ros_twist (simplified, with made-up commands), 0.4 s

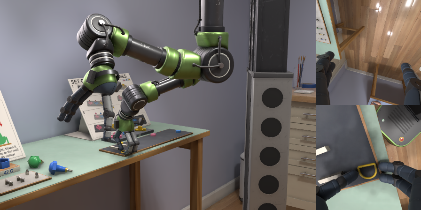R 393 -114 828, 0 0 -100, -71 70 0, 35, tips 0 -27 129, 12 26 131, -12 26 131. L 369 448 1056, 31 17 -93, -86 47 -20, 126, tips 0 75 145, 12 -74 147, -12 -74 147. Base. Camera 68 1386 1264, 13 -98 -16, -99 -13 0

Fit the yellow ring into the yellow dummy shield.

right_twist: {linear: {x: 0.000, y: 0.001, z: -0.001}, angular: {x: 0.00, y: 0.00, z: 0.00}}
right_gripper: {position: 0.028}
right_thumb: {thumb_x: 0.000, thumb_y: 0.008, thumb_z: 0.002}
right_index: {index_x: 0.000, index_y: -0.013, index_z: 0.000}
right_middle: {middle_x: 0.000, middle_y: -0.014, middle_z: 0.000}
left_twist: {linear: {x: 0.000, y: 0.000, z: 0.000}, angular: {x: 0.00, y: 0.00, z: 0.00}}
left_gripper: {position: 0.126}
left_thumb: {thumb_x: 0.000, thumb_y: 0.000, thumb_z: 0.000}
left_index: {index_x: 0.000, index_y: 0.000, index_z: 0.000}
left_middle: {middle_x: 0.000, middle_y: 0.000, middle_z: 0.000}
cmd_vel: {linear: {x: 0.000, y: 0.000}, angular: {z: 0.000}}
